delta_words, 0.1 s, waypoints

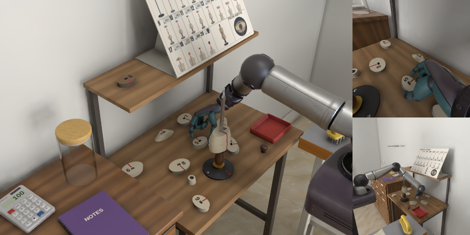R 89 1033 1269, -16 86 -49, -95 0 31, 33, tips 15 13 125, 15 80 126, 6 43 74, -10 40 66, -21 39 60. Base. Camera 1070, 0 60 80, 100 0 0

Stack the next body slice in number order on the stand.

R left 1 down 12 tipaway 0 open 3t500498500i500502500m500500500r500500500l500500499 B500500500
